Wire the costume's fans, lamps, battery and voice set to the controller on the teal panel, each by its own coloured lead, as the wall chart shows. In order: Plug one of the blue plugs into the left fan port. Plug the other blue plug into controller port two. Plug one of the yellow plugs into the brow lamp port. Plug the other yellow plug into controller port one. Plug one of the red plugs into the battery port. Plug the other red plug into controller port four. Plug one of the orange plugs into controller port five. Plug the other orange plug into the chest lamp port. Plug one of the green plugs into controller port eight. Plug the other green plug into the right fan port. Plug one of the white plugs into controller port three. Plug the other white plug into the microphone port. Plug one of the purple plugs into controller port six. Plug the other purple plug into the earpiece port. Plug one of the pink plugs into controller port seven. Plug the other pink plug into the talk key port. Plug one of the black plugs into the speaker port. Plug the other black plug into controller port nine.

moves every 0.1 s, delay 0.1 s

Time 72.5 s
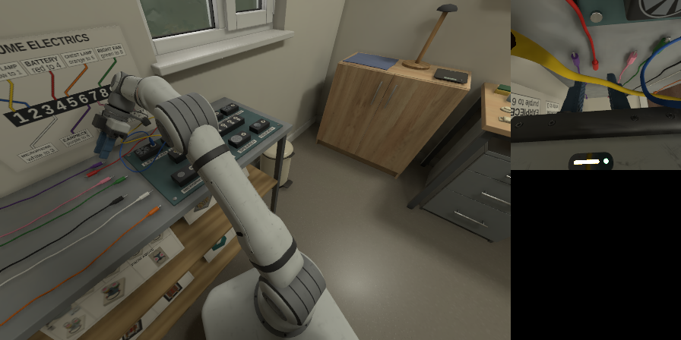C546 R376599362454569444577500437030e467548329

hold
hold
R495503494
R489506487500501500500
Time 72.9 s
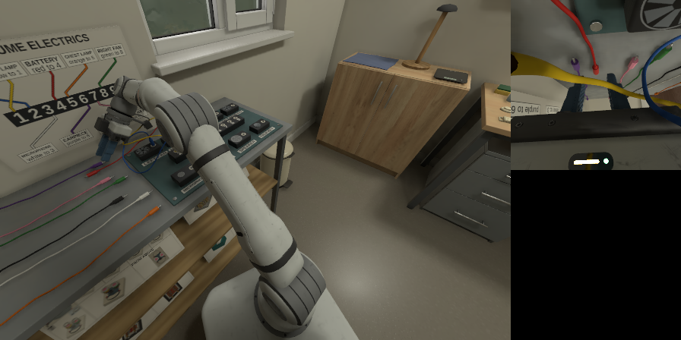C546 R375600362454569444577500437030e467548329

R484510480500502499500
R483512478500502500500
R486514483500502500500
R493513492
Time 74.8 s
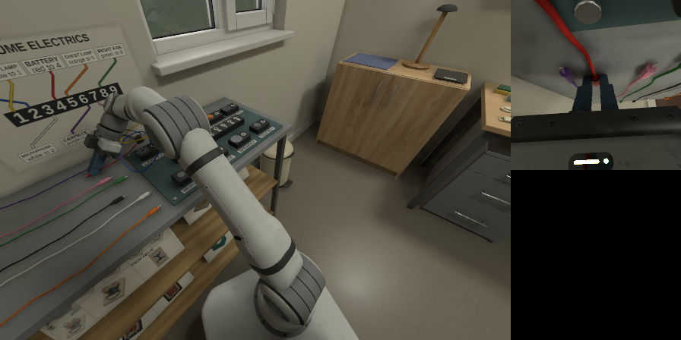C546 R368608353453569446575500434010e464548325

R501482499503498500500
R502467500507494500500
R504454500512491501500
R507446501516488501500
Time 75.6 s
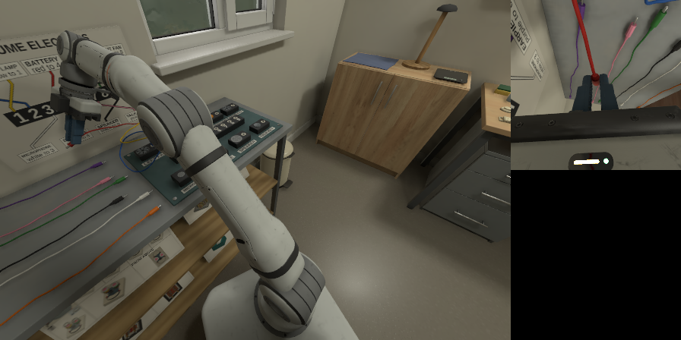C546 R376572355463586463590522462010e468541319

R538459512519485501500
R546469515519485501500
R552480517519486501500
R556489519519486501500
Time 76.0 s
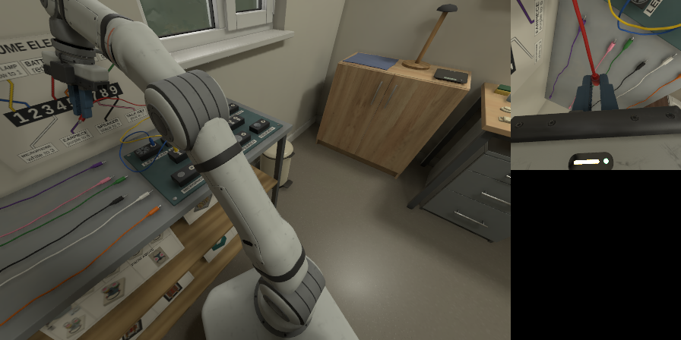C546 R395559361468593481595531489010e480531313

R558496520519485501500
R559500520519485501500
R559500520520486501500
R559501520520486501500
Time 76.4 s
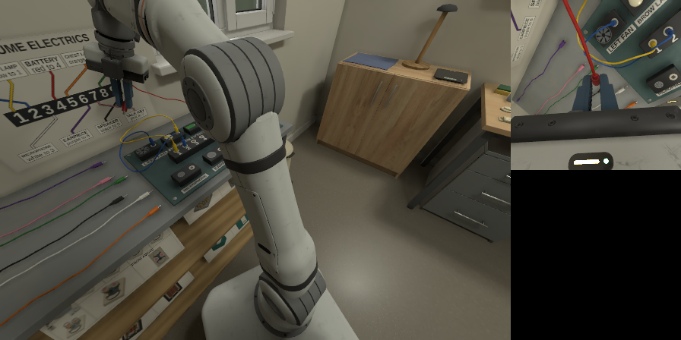C546 R419558370467595500593532519010e498520301

R558504520520486501500
R557509520519486501500
R553517518519486501500
R548527517519486501500
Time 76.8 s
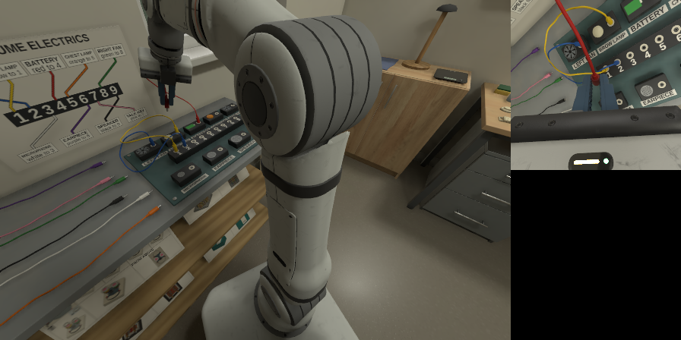C546 R443562378463591519585525546010e513515288

R541537515519486500500
R533544513519487501500
R523547511518488501500
R514548509517488501500
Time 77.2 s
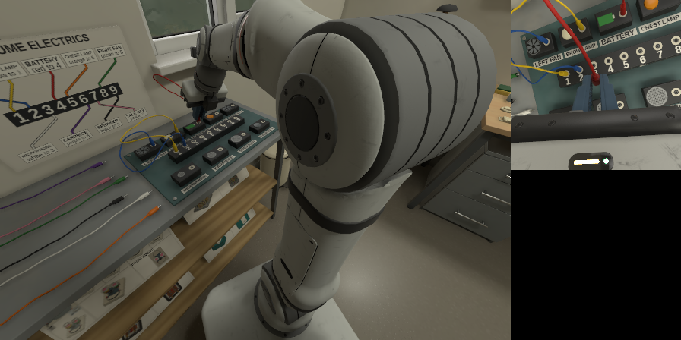C546 R457579383456583535574510567010e519515279

R501542512514490501500
R489530517510493501500
R482518519506496500500
R481509517503498500500
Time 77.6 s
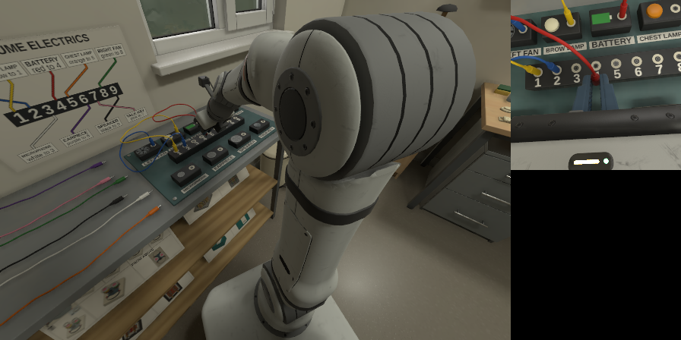C546 R455593390451576542565500576010e517515285

R485504512
R491503507
R496505503
R499506501
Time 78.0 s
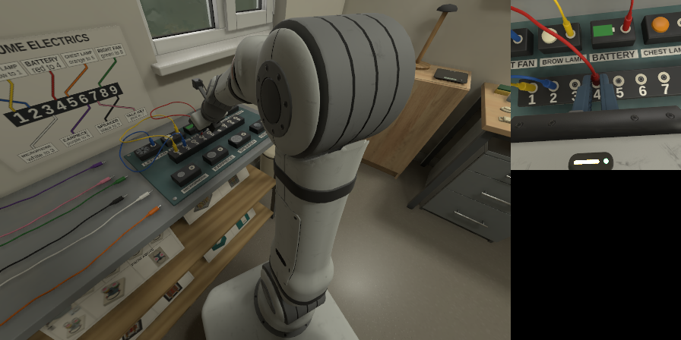C546 R450595393451576543565499576010e514516290

R500506500
R501505500
R501505500
hold
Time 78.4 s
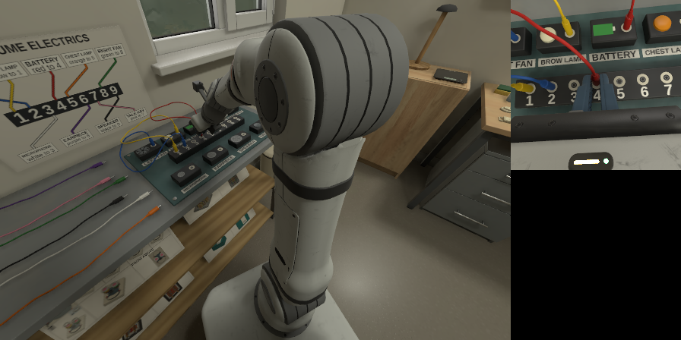C546 R450596394450575543565499576010e514516290

hold
R500507500501500501500
R501510500502500502500
R501510500
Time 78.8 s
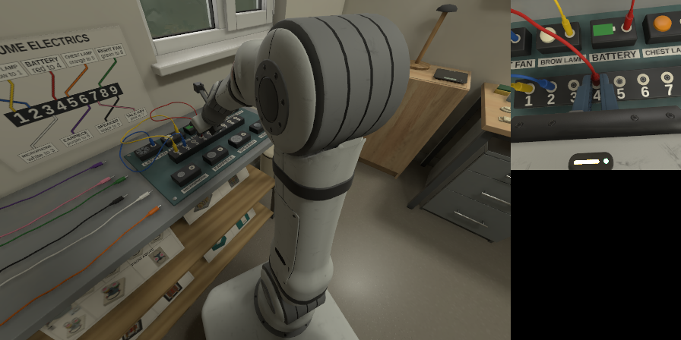C546 R450597394448573545565499576011e514516290

R501511500498500497500
R500509500496500495500
hold
R500503501499500499500
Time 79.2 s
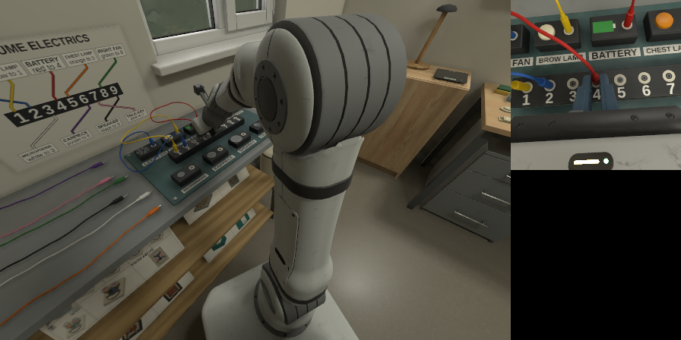C546 R450598393450575543565499576011e514516291

R500499501501500501500
hold
hold
hold
R500498501500500501520
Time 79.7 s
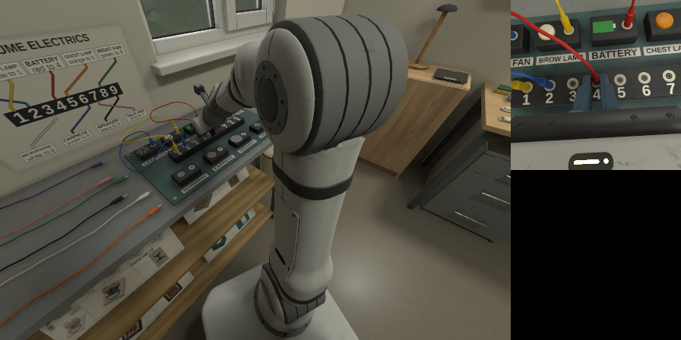C546 R450598393450575544565499576011e514516290

hold
hold
R500500499
hold
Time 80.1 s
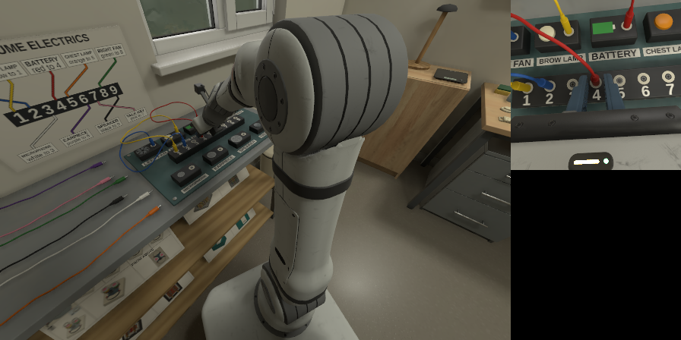C546 R450597394449574544565499576030e514516290

hold
R501498499
R503494498
R505489493500500499500
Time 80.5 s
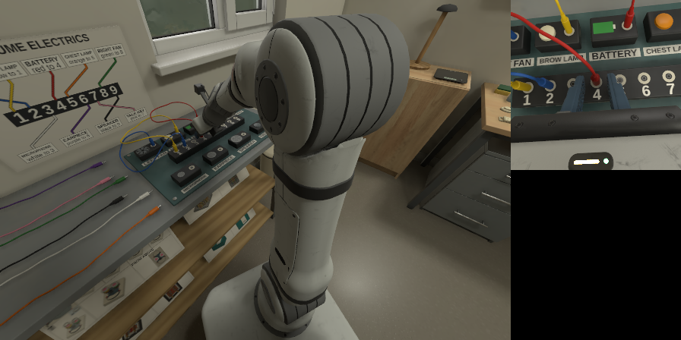C546 R451597393449574544565499576031e515516289

R507482485500499498500
R504481476501497496500
R498486468501494492500
R492493465501491487500
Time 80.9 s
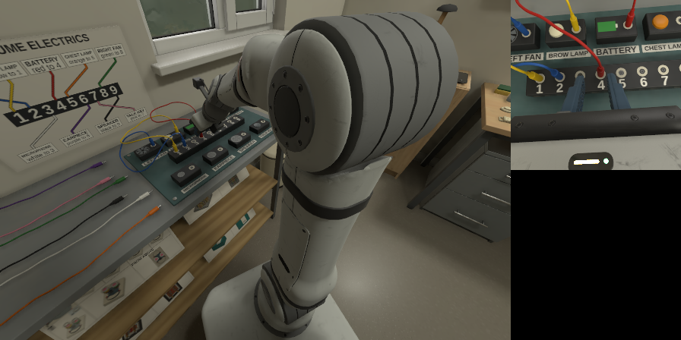C546 R452590386451576543562496578031e518515280

R490497466501488482500
R489499468502486480500
R488502469502485480500
R489503469502486480500
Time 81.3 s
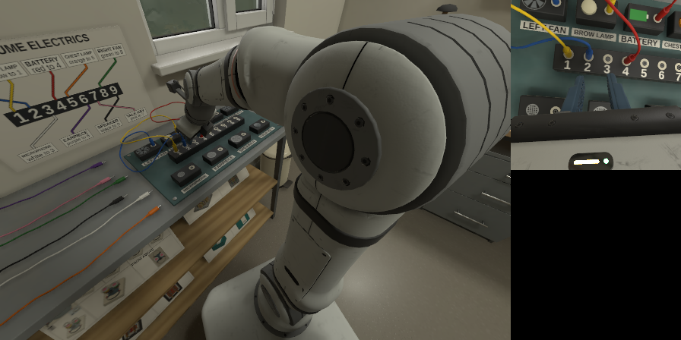C546 R448589371465586538544480587031e521515276

R489504470502486480500
R489504470502486480500
R489504470501486480500
R489504470501486480500
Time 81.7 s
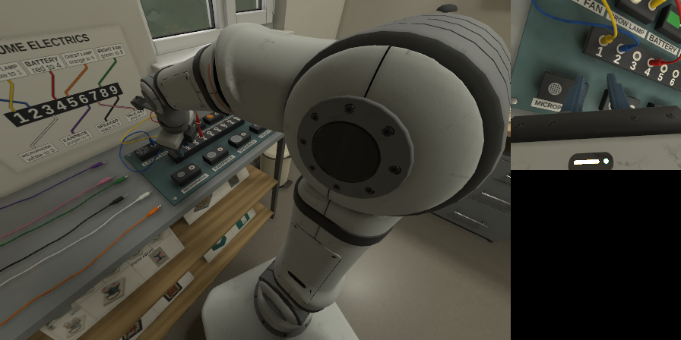C546 R443591358484592536518467593031e519515277

R488504470502486480500
R488504469502485480500
R488504469502485480500
R488504470502486479500
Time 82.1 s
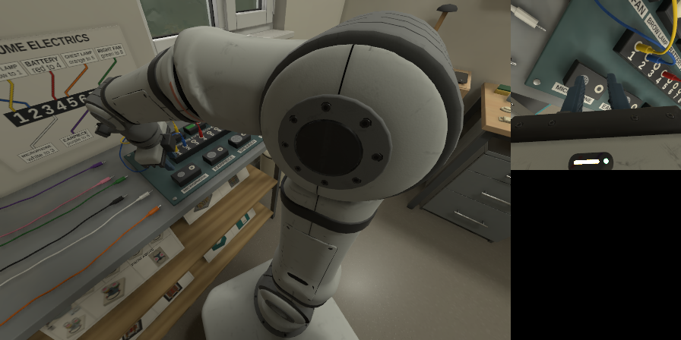C546 R438592345504593537488463592031e514515280

R488504470502486479500
R488503470501486480500
R488502469501486480500
R487502469502486480500
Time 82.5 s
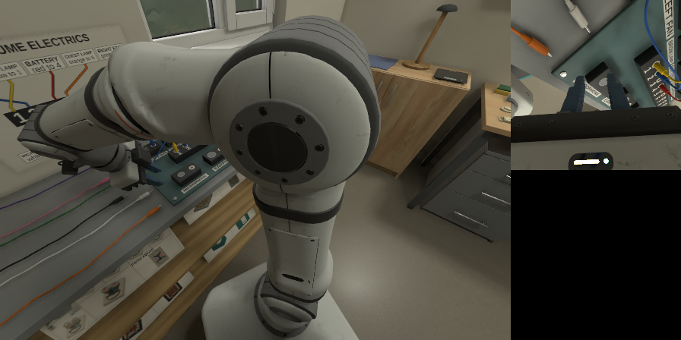C546 R433594333523587543458469585031e503516281

R487502469502486480500
R488502470502486480500
R488503470502486480500
R488505471502487481500
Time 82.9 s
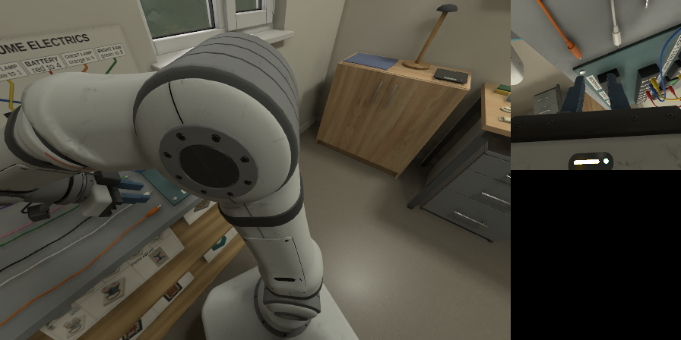C546 R428594319538576553434482573031e491519279

R490509475501488482500
R492511482501491486500
R496511490501494491500
R499508496500497496500
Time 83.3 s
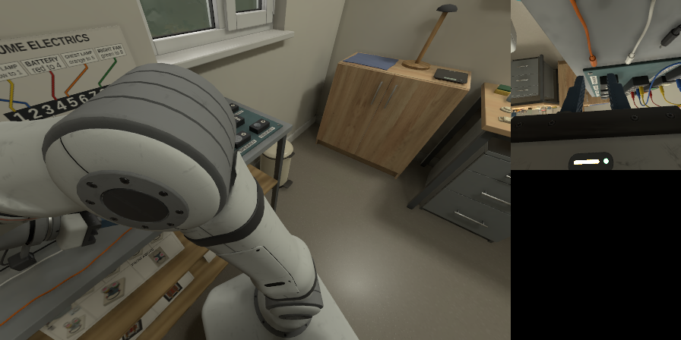C546 R424598310545565561421497562031e482522276

R500504499
R500501499500500500500
hold
hold
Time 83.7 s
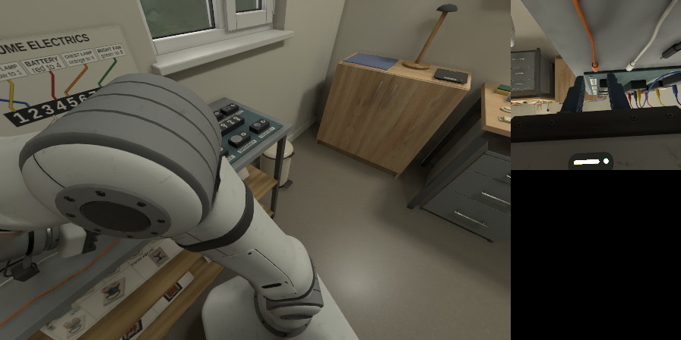C546 R424600309546564562420499560031e481523275

hold
R505503507
R510506514
R515510520500501500500
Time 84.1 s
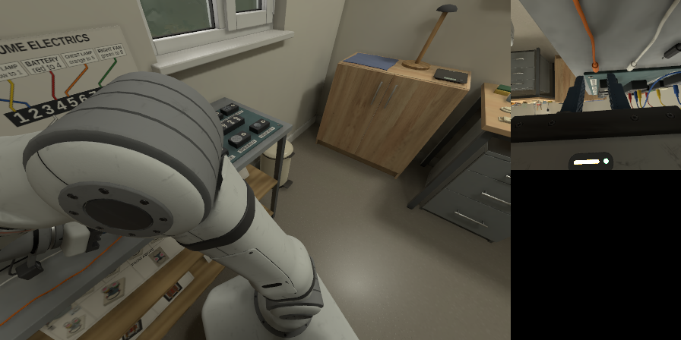C546 R426601312546564562420499560031e482522276

R516513521
R512514516
R506513508
R502510503
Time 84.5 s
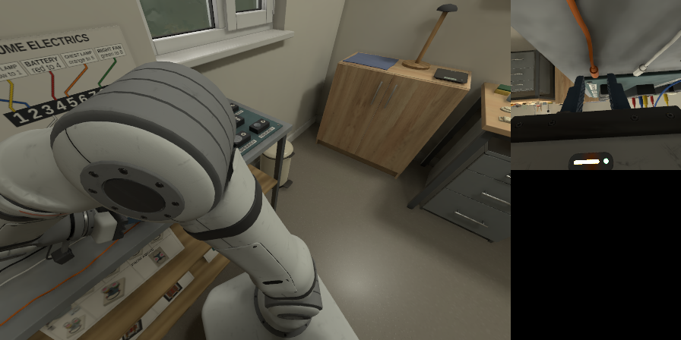C546 R431607319546564561421499561031e483522278

R501506501
hold
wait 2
R500500500500500500470
hold
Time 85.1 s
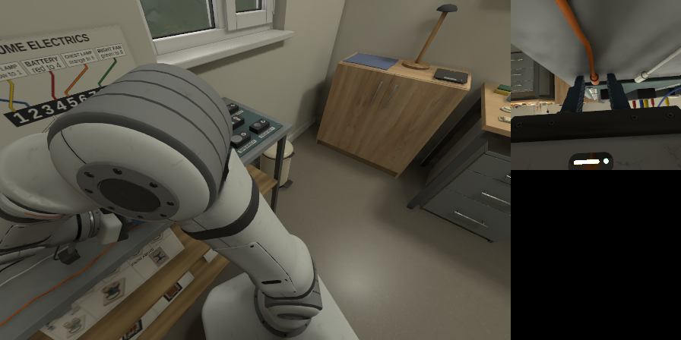C546 R431608319547564561421499561031e482522278

hold
hold
hold
hold
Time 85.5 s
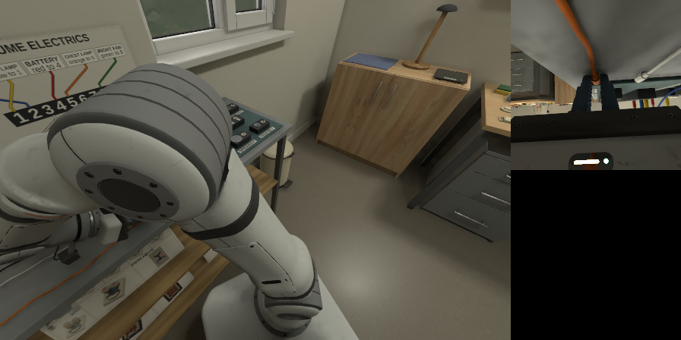C546 R431608319547564561421499561011e482522278

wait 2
R500498500
R500493500500501501500
R501484502499503504500
R503475504499506508500
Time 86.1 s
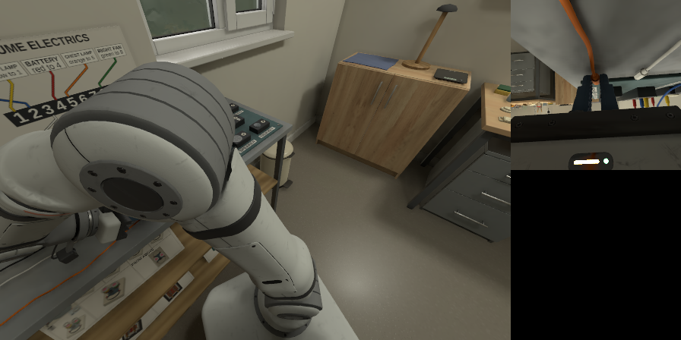C546 R431605319546565560422498562011e485521279

R506470509499509513500
R509470516499512517500
R512474523498514520500
R514480527498515520500
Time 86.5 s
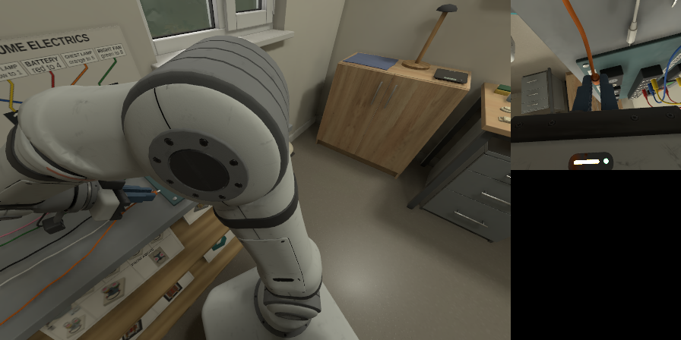C546 R435593325539577551436483575011e498517280

R515485530498515520500
R516490532498515521500
R517493533498515521500
R517496533498515521500
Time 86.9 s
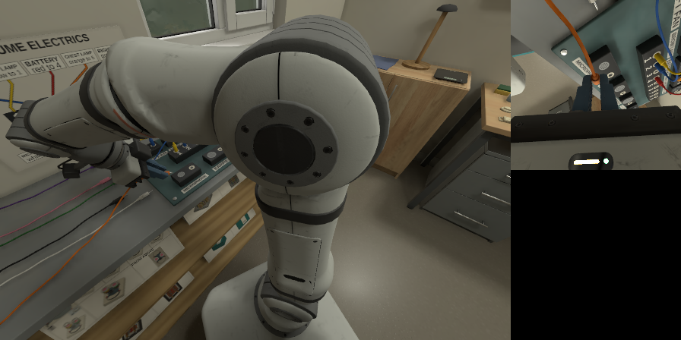C546 R441588339524588541461470587011e511515280

R517498534499515521500
R517499534499515521500
R517500533498515520500
R517501534498515520500
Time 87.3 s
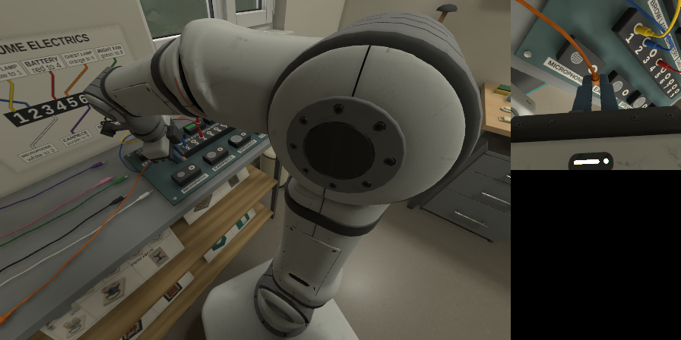C546 R449588353504594535492465593011e519515278

R517501534499515521500
R516501534499515521500
R516501533498515521500
R516502533498515520500
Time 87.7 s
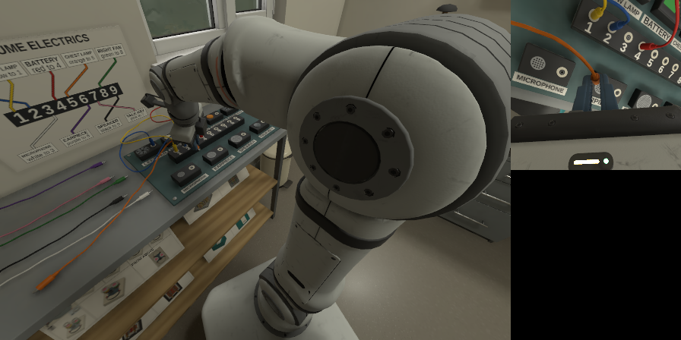C546 R456589368483593534523471593010e521515276

R516501534498515520500
R516502534498515520500
R515504534499515521500
R514506534499515521500
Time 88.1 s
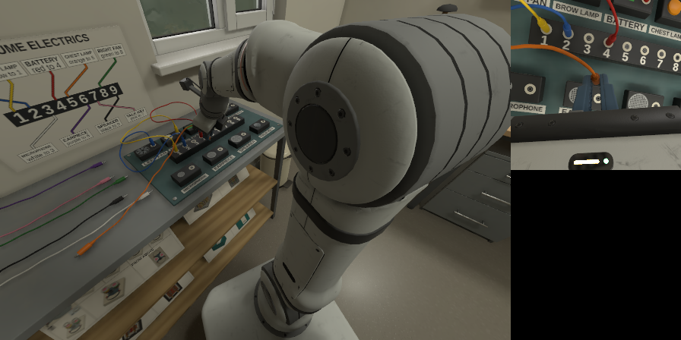C546 R462590382463585537549485586010e519515278

R507507533499513518500
R496507533499511514500
R486506529499507509500
R481505523
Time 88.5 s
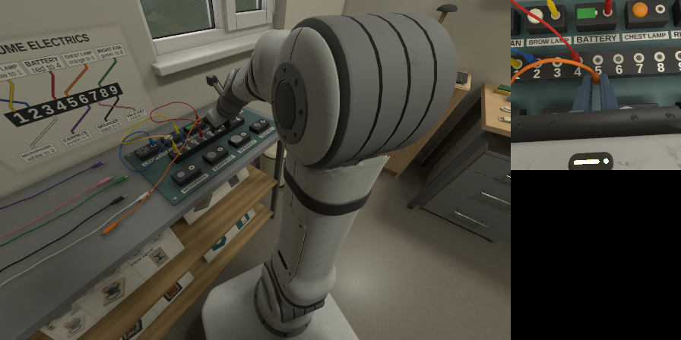C546 R462593395452577542564498577010e516515288

R482503515500501501500
R488504508
R495505504
R498507501
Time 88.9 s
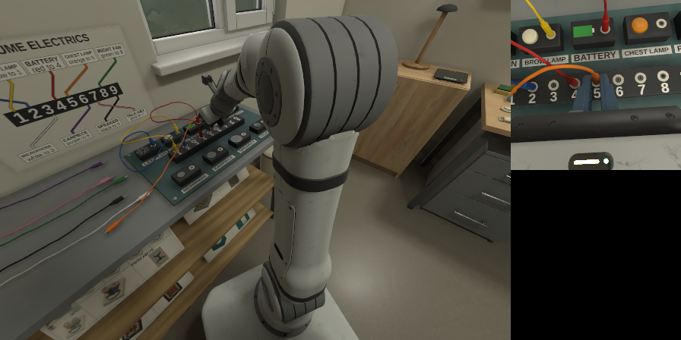C546 R456595400452577542565499576011e514516294

R500506500
R500505500
R500504500500500500500
R500503500
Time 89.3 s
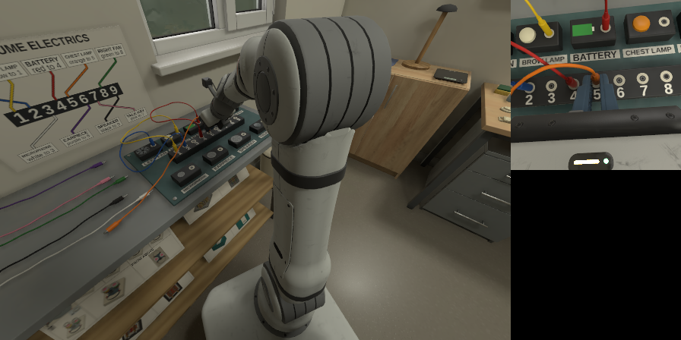C546 R456596400452577542565499576010e514516295

hold
hold
R500507500
R500511500499500499500
R500511500498500498500
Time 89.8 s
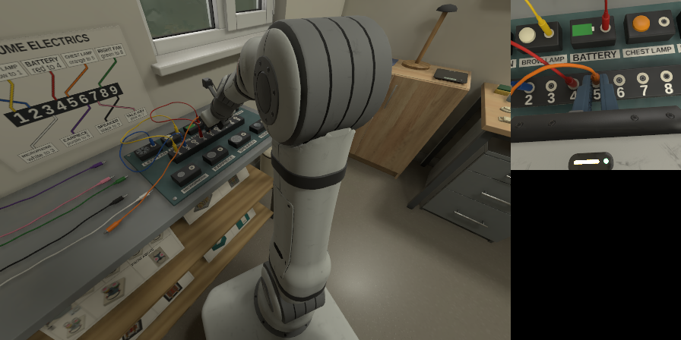C546 R456597400451576543565499576010e513516295

hold
R500503501499500499500
R500499500500500500500
R500498500
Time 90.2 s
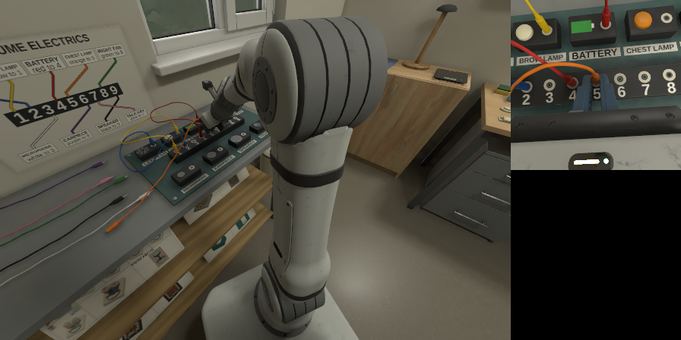C546 R456598400452577542565499576010e513517295

R500498500501500500500
hold
hold
R500498501500500501520
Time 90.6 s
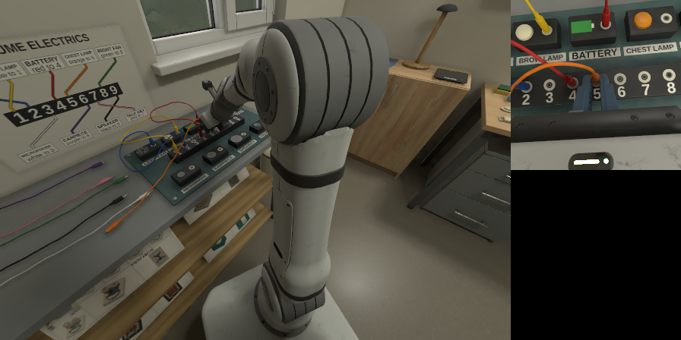C546 R456598400452577542565499576010e513516295

hold
hold
hold
hold
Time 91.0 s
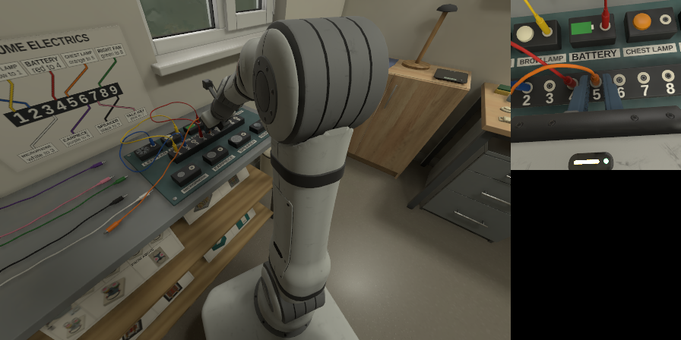C546 R456598400452577542565499576027e513516295

hold
R500500499
R502497498
R504492495
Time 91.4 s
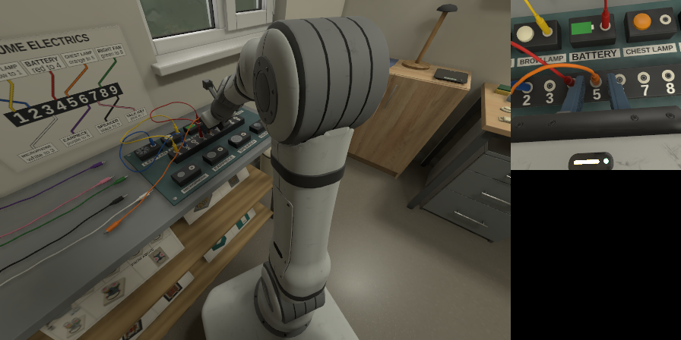C546 R456597400452577542565499576030e514516294

R507484488499501500500
R509480480498501499500
R507483467494503499500
R502489458490506498500
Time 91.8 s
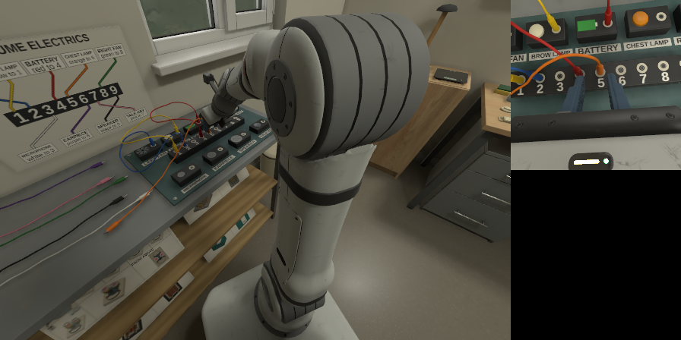C546 R459590391453578540567502574030e517515285

R498494453486509497500
R495499453482511496500
R493502454479513496500
R492503456478514496500
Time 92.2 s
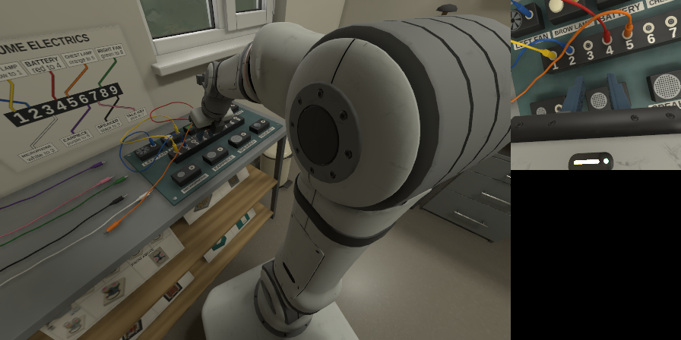C546 R458589372462589527578514561030e521515276

R490503457478514496500
R488505459477513496500
R486505461477513496500
R484505463478513496500
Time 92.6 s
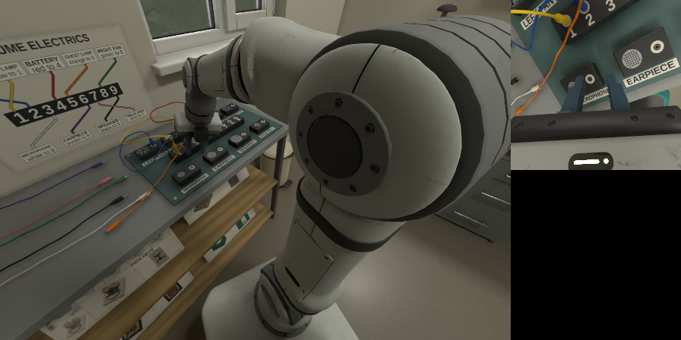C546 R453591355471596505589525537030e520515276

R482504464478513496500
R480505466478513496500
R477505468478514497500
R475504469478514497500
